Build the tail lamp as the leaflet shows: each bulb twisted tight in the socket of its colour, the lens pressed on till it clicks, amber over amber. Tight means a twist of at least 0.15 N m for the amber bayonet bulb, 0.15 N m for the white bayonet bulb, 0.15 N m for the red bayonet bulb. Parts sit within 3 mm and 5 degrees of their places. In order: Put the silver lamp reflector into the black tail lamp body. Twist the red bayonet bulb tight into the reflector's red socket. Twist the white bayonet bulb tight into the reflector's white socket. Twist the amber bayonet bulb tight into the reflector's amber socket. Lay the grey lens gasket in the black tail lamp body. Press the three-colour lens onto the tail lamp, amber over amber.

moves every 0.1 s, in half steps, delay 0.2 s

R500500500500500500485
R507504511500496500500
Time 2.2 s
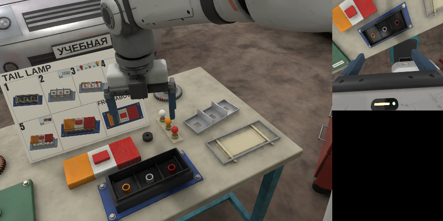C540 R485592353500600501600500508110e539512280

R517514526500492500500
R532524548500490500500
R547534569500488500500
R555540584500486500500
R557542586500486500500
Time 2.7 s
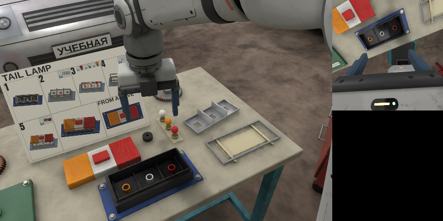C540 R489595360500600501599500514095e538512283

R557542586500486500500
R557542586502486500500
R557542586502486500500
R555540586502486500500
R557540586500486500500
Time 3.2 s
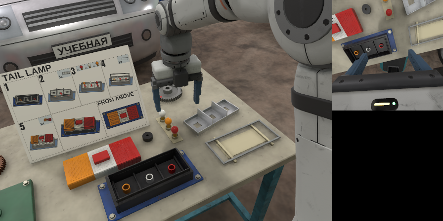C540 R505607383499600500596501527095e536516299

R557542586500486498500
R557542586502486498500
R555542586502486500500
R555544584502486500500
R555548584502486500500
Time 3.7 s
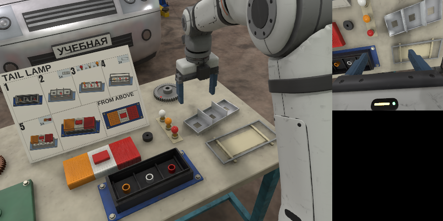C540 R520618406500600500592500539095e537525319

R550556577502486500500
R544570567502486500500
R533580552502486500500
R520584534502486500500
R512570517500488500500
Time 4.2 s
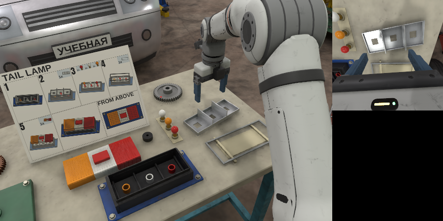C540 R533634426500600500586500551095e541539339

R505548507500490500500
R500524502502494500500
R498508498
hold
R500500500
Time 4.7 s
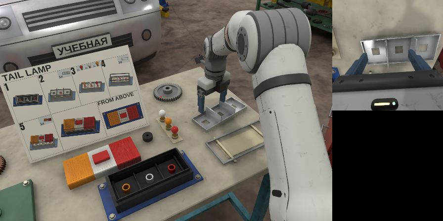C540 R536648430500600500581500558095e542547347

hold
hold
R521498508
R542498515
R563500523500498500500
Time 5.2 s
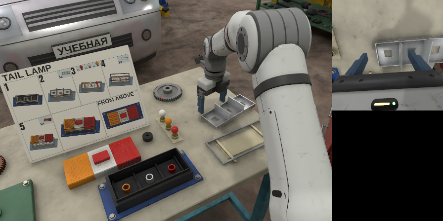C540 R536648430500600500581500558095e542547347

R574500525
R561498521
R538498514
R515500506
R504500502
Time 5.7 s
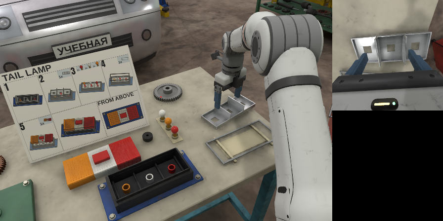C540 R552647435500600500581500559095e549551350

hold
hold
R502510498
R504524498
R504530500
R502530502
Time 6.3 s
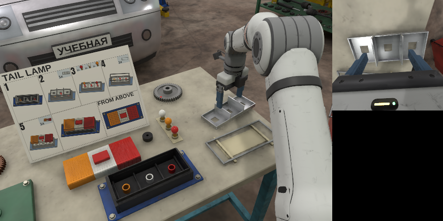C540 R553648436500600500581500559095e550552350

R500522500
R500514500
hold
hold
R500500500500500500476
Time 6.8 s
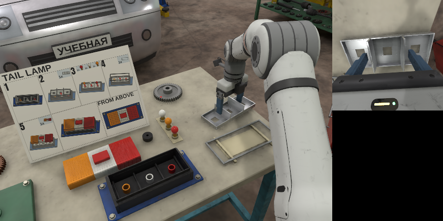C540 R553655436500600500581500559095e550555352

hold
hold
R500498498
hold
hold
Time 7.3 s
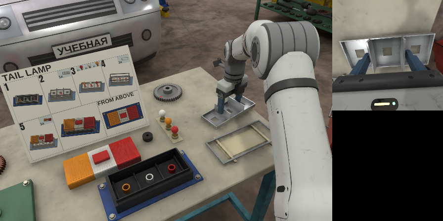C540 R553655436500600500581500559077e550555353

hold
R500498500500500500493
R500498500500500500504
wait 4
R500478500
R498452498
R493420493
R484402482
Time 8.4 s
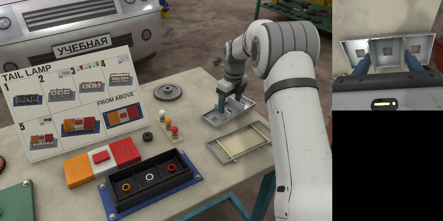C540 R553654436500600500581500559076e550554352

R465406464500502500500
R447426444498504500500
R433456430498506500500
R426480420500506500500
R421494417500506500500
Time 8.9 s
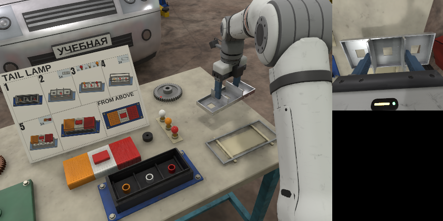C540 R546632428500600500582500558076e547541341

R421496417498506500500
R422498419498506500500
R422498419498506500500
R421498417500506500500
R423500417500506500500
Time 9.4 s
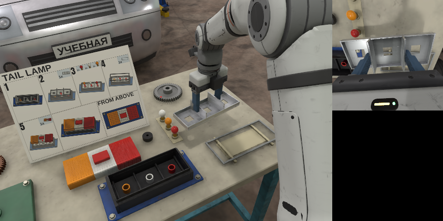C540 R525629407500600500585500553076e538528325

R423500417498506500500
R422498419498506500500
R422498419500506500500
R421500417500506502500
R423504417498506502500
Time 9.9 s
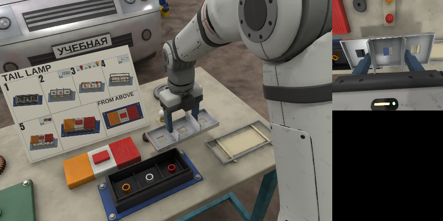C540 R504629385501600500588499548076e532521311

R424510421498504500500
R433524432
R447538446
R470540467
R488530487
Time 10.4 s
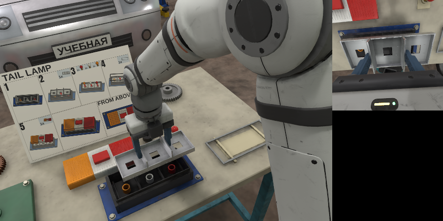C540 R484632364501600500590499544076e526518301

R498516496
hold
hold
hold
R502500502
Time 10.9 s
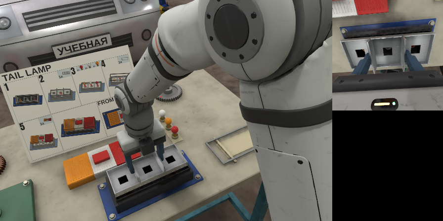C540 R480639359500600500590500544076e522520303

R504502502498500496500
R506504501495500495500
R502506502493500493500
R500508502495500495500
R496506500498500496500
R494502501500500500500
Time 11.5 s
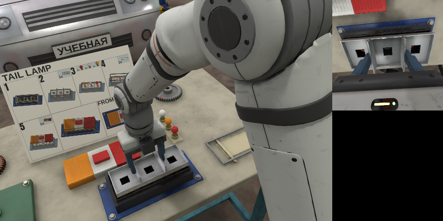C540 R481640359504600497590498544076e521521305

R496502500502500504500
R500504500507500507500
R502504500507500507500
R500504500505500505500
R502508500
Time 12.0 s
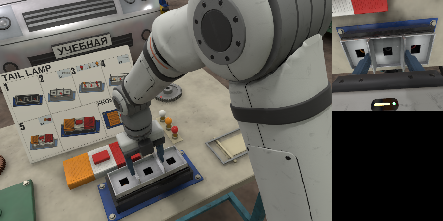C540 R480641359503600498590499544076e520521305

R502510500
R502510500
R502508500
R502508500
R500510500
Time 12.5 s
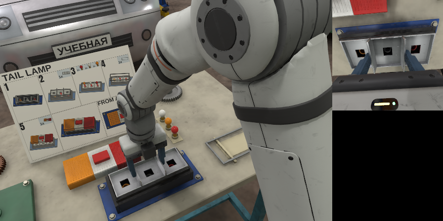C540 R480644359500600500590500544076e521521305

R500510500
R500510500
R500508500
R500508500
R500510500
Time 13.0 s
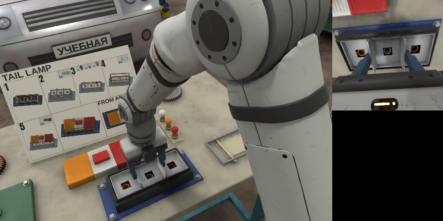C540 R481646359500600500590500544076e520522307

R500510500
hold
hold
R500500500502500500514
R500500500502500500512
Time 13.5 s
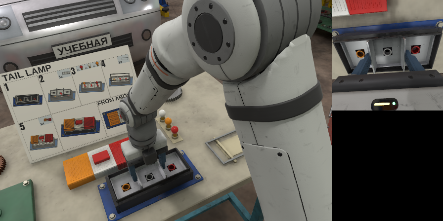C540 R480649359500600500590500544076e519523308

hold
hold
hold
hold
R502478502
R505454507
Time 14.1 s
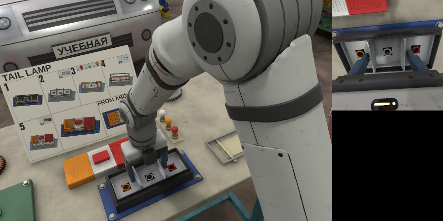C540 R480649359500600500590500544088e519523308

R512434529
R521426554498500500460
R532444577498500500460
R539466592500500500460
R543488602500500498460
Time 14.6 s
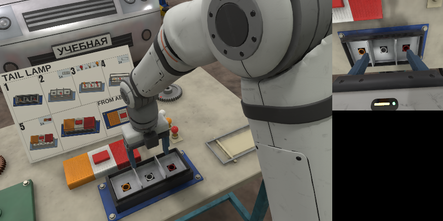C540 R483636366500600500590500544087e524520305

R545500603
R545512601
R542522598
R532542579
R523558556
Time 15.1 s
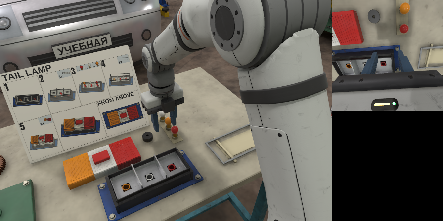C540 R494633392500600499590500544042e526526319

R512552531
R505536511
R500516502
R500504498
hold
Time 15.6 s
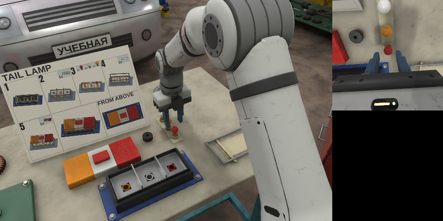C540 R500644405500600499590500544038e526535331

hold
R502520500
R502540500
R502540500
R502524498
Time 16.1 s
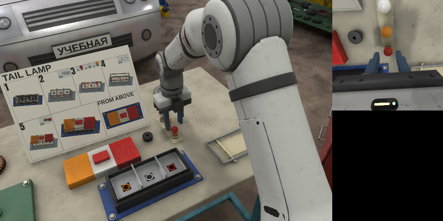C540 R500646405500600500590500544038e525536332

R502510498
hold
hold
R500498500500500502482
hold
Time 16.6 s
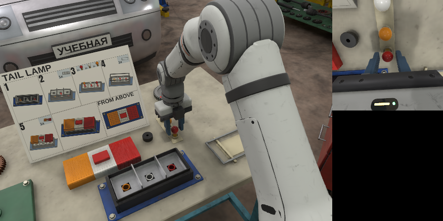C540 R500653405500600500590500544038e525538334

hold
hold
hold
hold
hold
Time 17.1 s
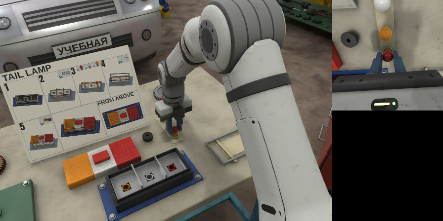C540 R500652405500600500590500544024e525538334

R500500500500500500494
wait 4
R500478500
R500452498
R499422490
R497406478
R496408452
R493426426
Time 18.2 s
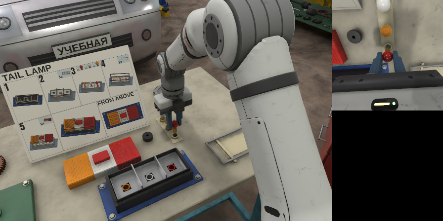C540 R500643404500600500590500544024e526534330

R491456406
R489484395
R489514395
R492536402
R493560428
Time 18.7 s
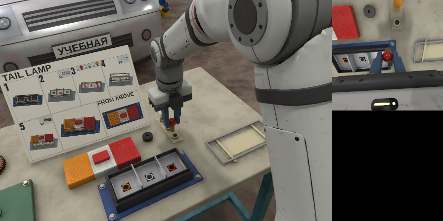C540 R498627384500600500590500544024e530521310

R495570456
R497560478
R501538492
R502518498
hold
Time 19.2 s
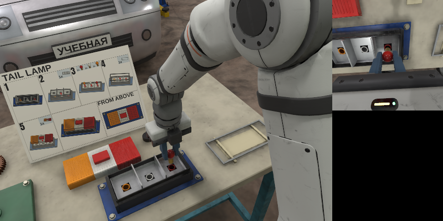C540 R496642367500600500590500544024e528520307

hold
hold
R500502500
R500506500
R500510500
R500510500
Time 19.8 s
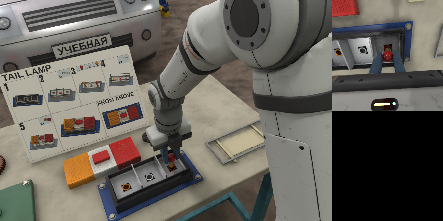C540 R497644367499600500590501544024e527521308

R500510500
R500510500
R500514500502500498500
R500512500
R498510500
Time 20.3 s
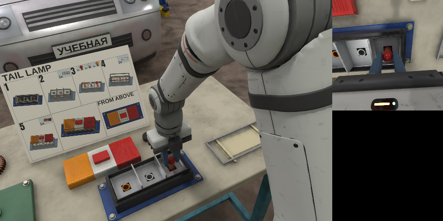C540 R497647367500600500590500544024e527522310

R500510500
R500508500
R500504500
hold
hold
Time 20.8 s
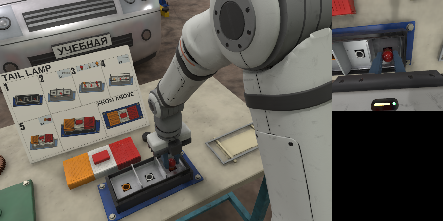C540 R497650367500600500590499544024e526522311

R498502500500534500500
R498502500500570500500
R498502500500594500500
R498502500500606500500
R498502500500610500500
R498502500500612500500
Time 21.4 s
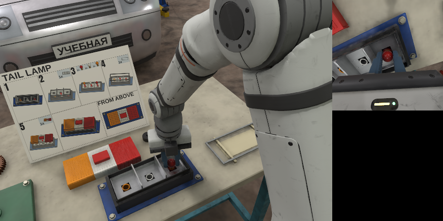C540 R497650367500600500600500503024e526523311

R498502500500612500500
R498502500500610498500
R498502500500598498500
R498500500500584500500
R498500500502566500500
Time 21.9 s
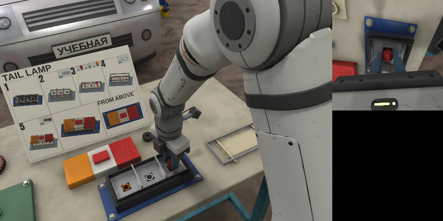C540 R497650367500600500556500417024e526523311

R498500502502548500500
R498500502500528500500
hold
hold
R500500500500500500500
